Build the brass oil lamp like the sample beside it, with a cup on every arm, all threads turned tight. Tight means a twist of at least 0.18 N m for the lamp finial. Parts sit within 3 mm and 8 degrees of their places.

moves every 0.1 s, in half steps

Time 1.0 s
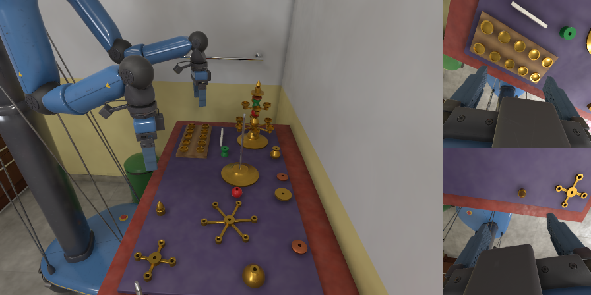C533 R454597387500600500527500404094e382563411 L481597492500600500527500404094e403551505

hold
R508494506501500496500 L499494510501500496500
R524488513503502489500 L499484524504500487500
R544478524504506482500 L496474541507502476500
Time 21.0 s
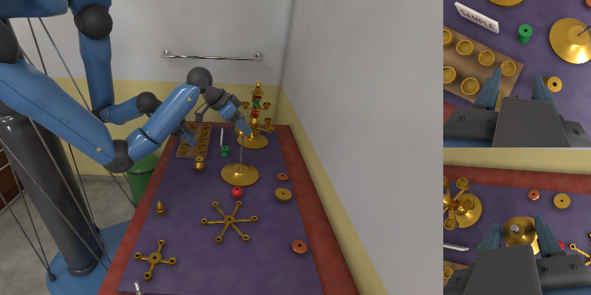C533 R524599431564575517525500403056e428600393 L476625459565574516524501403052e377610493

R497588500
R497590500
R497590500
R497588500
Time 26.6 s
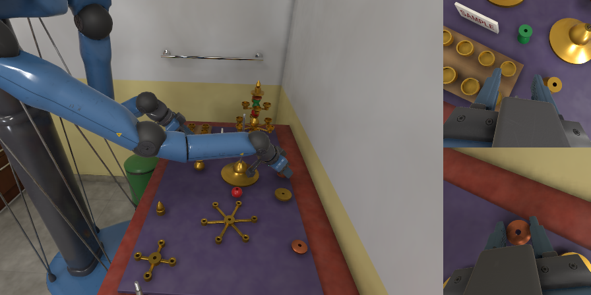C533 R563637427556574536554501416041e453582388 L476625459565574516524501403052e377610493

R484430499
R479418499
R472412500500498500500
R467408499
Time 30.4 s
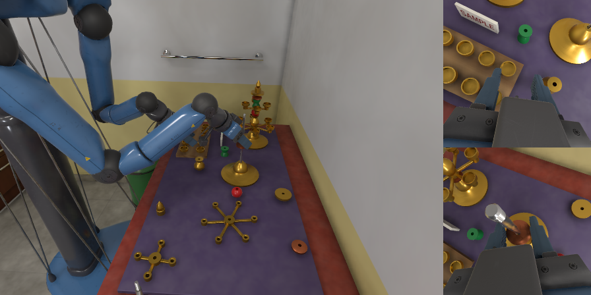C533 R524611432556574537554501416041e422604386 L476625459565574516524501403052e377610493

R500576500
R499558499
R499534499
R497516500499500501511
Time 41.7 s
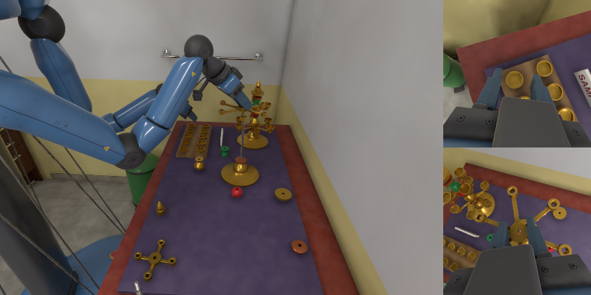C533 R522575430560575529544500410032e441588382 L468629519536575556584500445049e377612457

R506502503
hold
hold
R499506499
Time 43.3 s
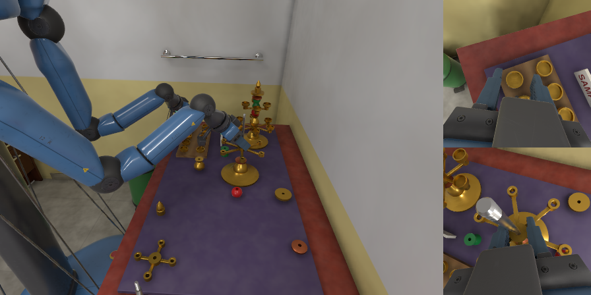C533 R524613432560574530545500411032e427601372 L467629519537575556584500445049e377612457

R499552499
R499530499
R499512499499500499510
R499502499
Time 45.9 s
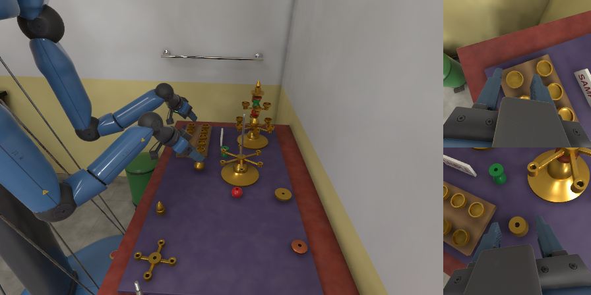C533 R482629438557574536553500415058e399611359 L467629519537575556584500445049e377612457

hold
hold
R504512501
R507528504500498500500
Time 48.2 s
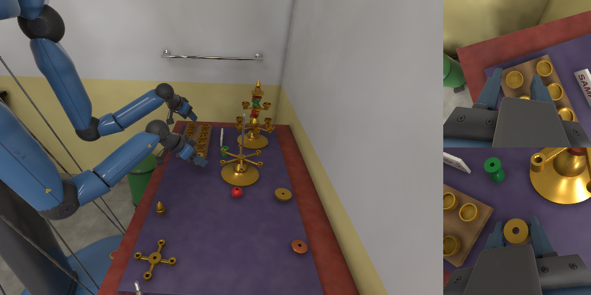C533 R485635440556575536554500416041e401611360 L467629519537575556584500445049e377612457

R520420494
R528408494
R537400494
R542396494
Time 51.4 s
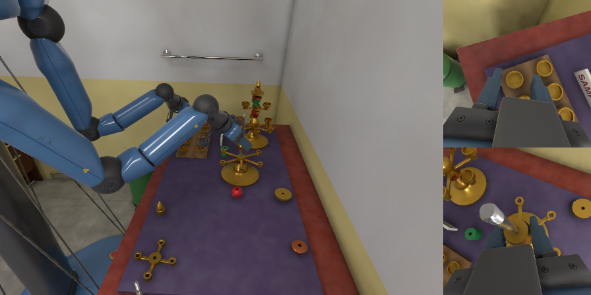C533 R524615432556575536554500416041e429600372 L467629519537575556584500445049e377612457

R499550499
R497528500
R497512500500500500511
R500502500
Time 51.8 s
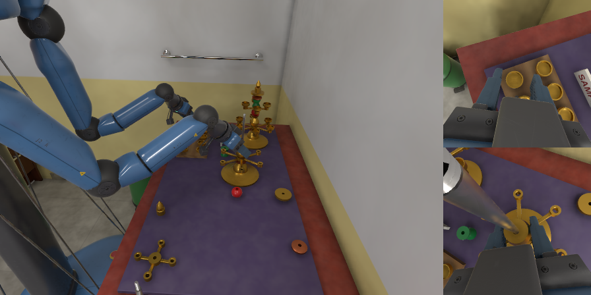C533 R524621432556575536554500416041e426602371 L467629519537575556584500445049e377612457

R500500500
hold
hold
hold
hold
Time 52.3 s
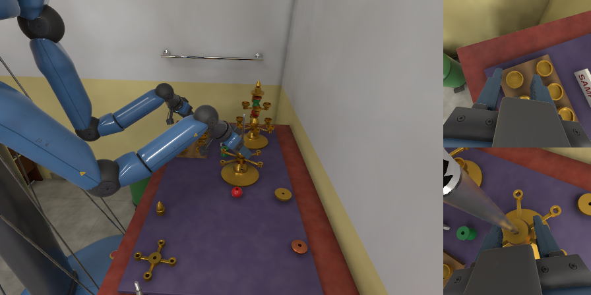C533 R524621432556575536554500416052e426601371 L467629519537575556584500445049e377612457

hold
hold
R489484492
R476470482
R470472465
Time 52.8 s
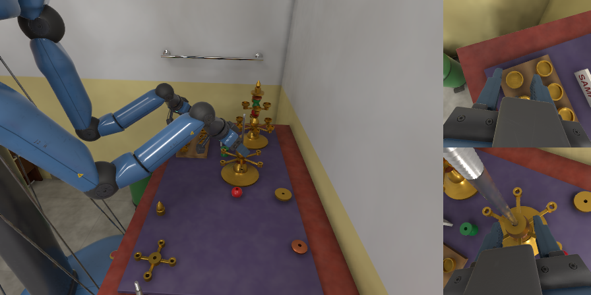C533 R521617429556574536554500416052e425602370 L467629519537575556584500445049e377612457

R470484448500502500500
R479512434
R489540424500502500500
R494552421
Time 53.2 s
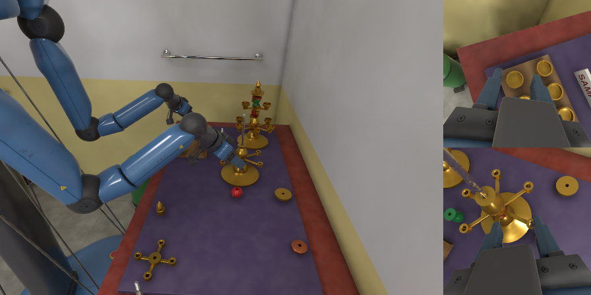C533 R517621414557574535553500415052e418607362 L467629519537575556583500445049e377612457

R494550424
R494540438
R496530456500498500500
R500516477
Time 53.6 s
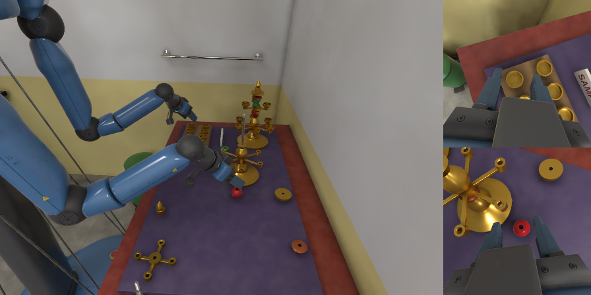C533 R516629402556574536554500416052e411610355 L467629519537575556584500445049e377612457

hold
R500500500
hold
R499502501
R503512503
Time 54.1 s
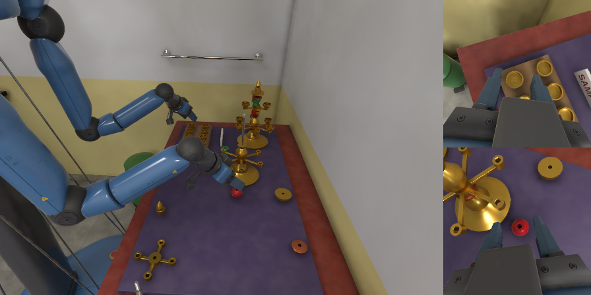C533 R516630402556574536554500416052e411610355 L467629519537575556584500445049e377612457

R506526503
R510536504
R510542507
R508536506
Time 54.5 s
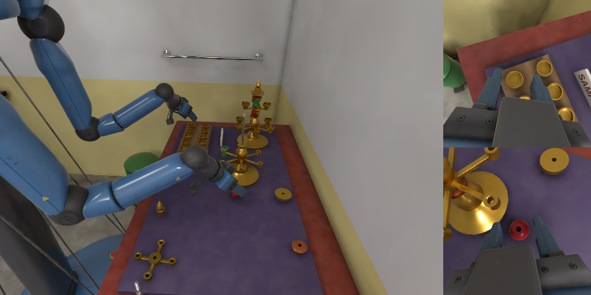C533 R518639403556575536554500416052e411610355 L467629519537575556584500445049e377612457

R507530504
R503520503
R501510501500500500460
R500504500500500500460
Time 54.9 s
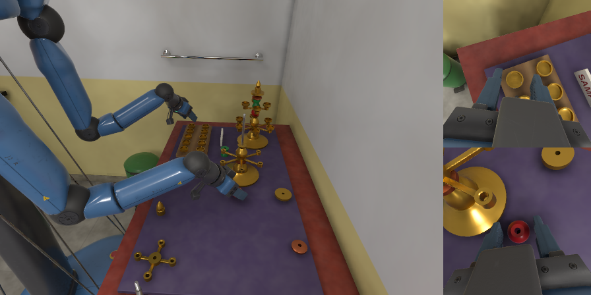C533 R519642403556574536554500416052e411610355 L467629519537575556584500445049e377612457

R500502500500500500460
R500500500
hold
R500498500500500500460
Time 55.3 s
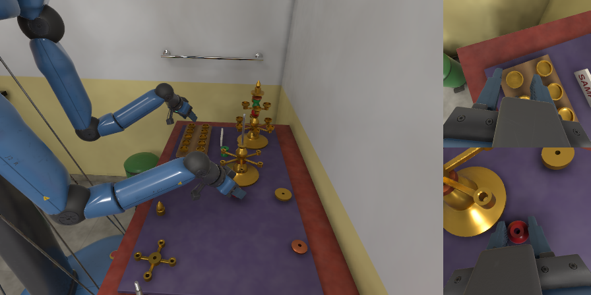C533 R519643403556575536554500416036e411610355 L467629519537575556584500445049e377612457

hold
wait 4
R500476500
R496452499501502499500
R483434492500506500500
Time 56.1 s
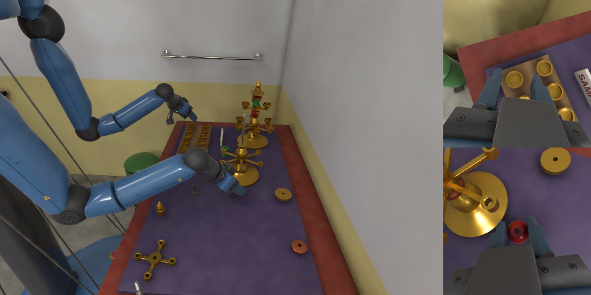C533 R519639403556574536554500416036e411610355 L467629519537575556584500445049e377612457

R472426489500510500500
R477412506500510500500
R490404527500506500500
R501400538
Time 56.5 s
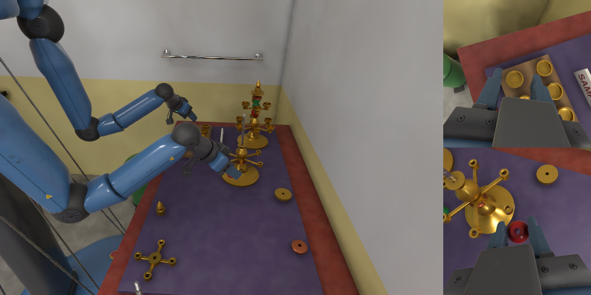C533 R514619404559574532548500412036e413609357 L467629519537575556584500445049e377612457

R506400542500496500500
R506400542500494500500
R506402542500494500500
R508404545501492499500
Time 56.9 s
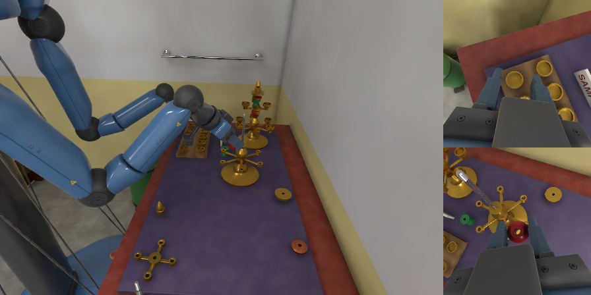C533 R515598414557575534551500414036e426603366 L467629519537575556584500445049e377612457

R511408548500492500500
R518412555
R525424559
R528450557501500499500
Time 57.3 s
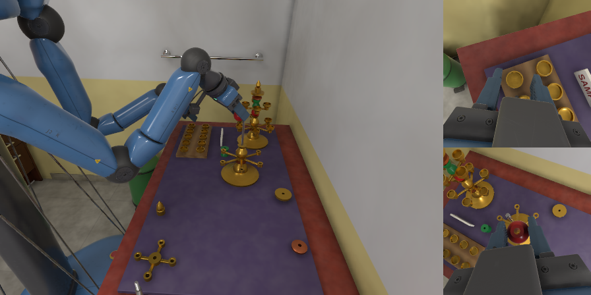C533 R520579426556575536554500416036e439592377 L467629519537575556584500445049e377612457

R527476544
R516490524
hold
hold
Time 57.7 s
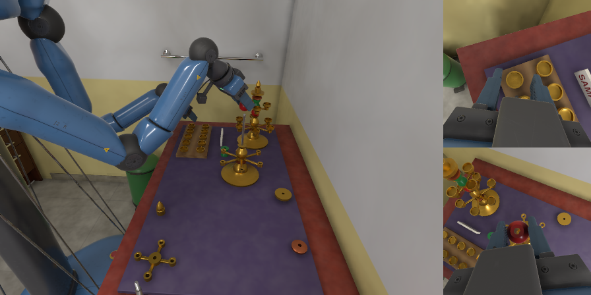C533 R523576432556574536554500416036e442588381 L467629519537575556584500445049e377612457

hold
R500506497 L501518504501500499500
R503514497 L506538508
R501518499 L506544511
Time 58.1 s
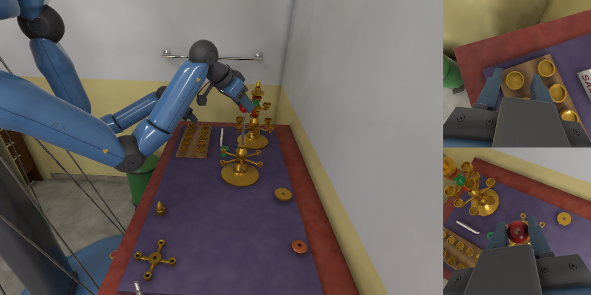C533 R524577432557574536554500416036e441589380 L468633520537574556584500445049e376612457

R499522499 L506538511500502500500
R499530499 L504524507
R499540499 L501510504500500500460
R499556499 L501504501500500500460
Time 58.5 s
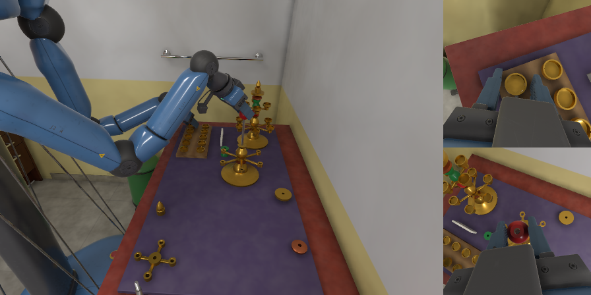C533 R524583432557574536554500416036e438592378 L469639521537574556583500444049e376612457

R499572499 L500502500501500499460
R499578499 L500500500500500500460
R499578499
R499566499
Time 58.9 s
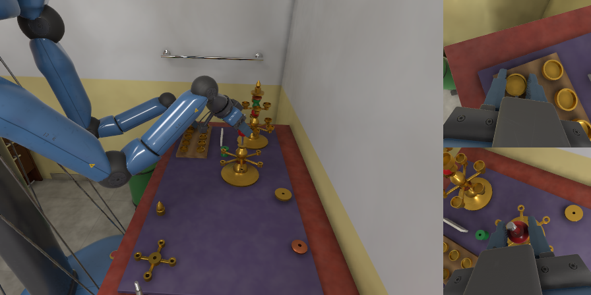C533 R524602432556574536554500416036e432598374 L469640522537574556583500444035e376612457

R499548499
R499526499
R500510500500500500511
R499504499
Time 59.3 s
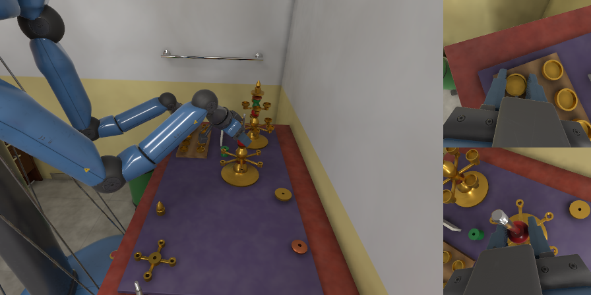C533 R524609432557574536554500416036e429600372 L469640522537574556583500444035e376612457

hold
hold
R500500500
hold
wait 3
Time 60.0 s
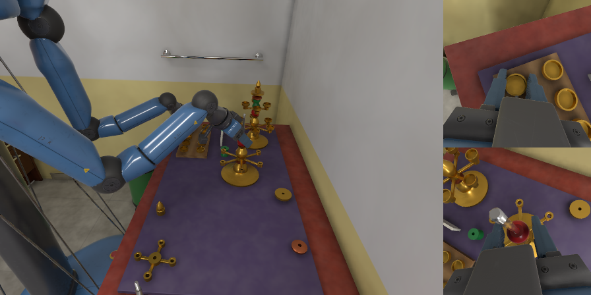C533 R524609431557574536554500416047e429600372 L469640522537574556583500444035e376612457

R486482492
R473468482500502500500 L500496500
R462474467500506500500 L500478497
R456488453500512500497 L504456490
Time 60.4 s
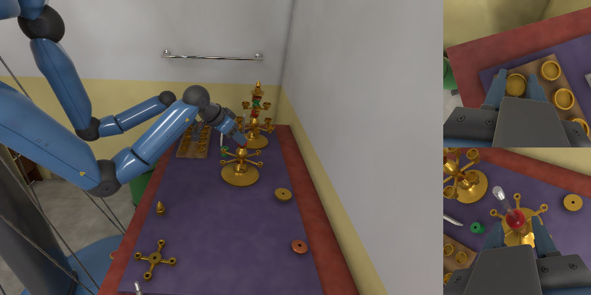C533 R517604426558574534551500414047e426602370 L469636521537574556583500444035e376612457

R456504439499522501500 L513450467
R458514432499532501500 L523452443501504499500
R456520431500536500500 L533460422501506499500
R456524431500536500500 L538468408500508500500
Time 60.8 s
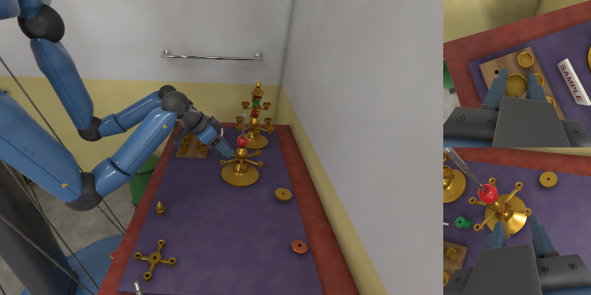C533 R509607413563574522532500405044e415607364 L474628510539574555582500443035e379612456

R456524431500536500500 L540474404499508501500
R455522429500536500500 L540476404500508500500
R455522429499536501500 L540474404500508500500
R455524429497536500500 L540474404499508499500
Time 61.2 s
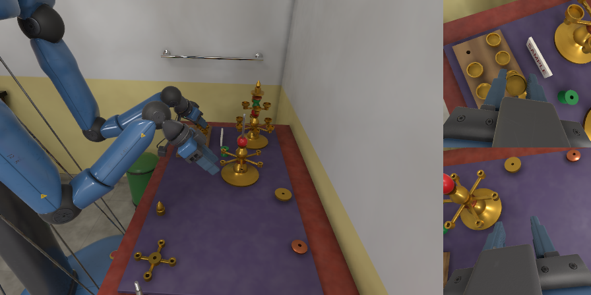C533 R497613396567574502502500400044e404611357 L484621486542574553578500437035e385611454

R453524431499536499500 L540476404499508499500
R453522431500536500500 L540476404499508501500
R453522431500538500500 L540474404499508501500
R453524431499538501500 L541474402500510500500
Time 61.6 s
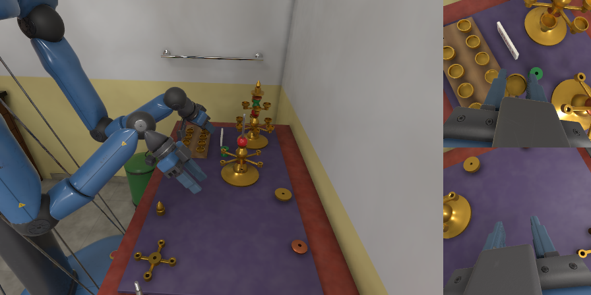C533 R487618380565574483474500403044e393613350 L493616464545574550574500433035e394608449

R453522431499536501500 L540476404500510500500
R451522431500536500500 L540476404500508500500
R451522431500536500500 L540474404499508499500
R451524431500536500500 L538474402499508499500
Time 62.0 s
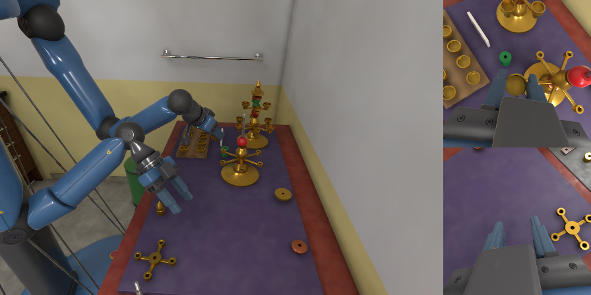C533 R476623365558574466448500414044e384612344 L501610443549574547570500428035e404604440

R451522431500536500500 L540474404500508500500
R451522431499536501500 L541474405500508500500
R449522432500536503500 L550480408500508500500
R452522435500534500500 L561488417499510501500
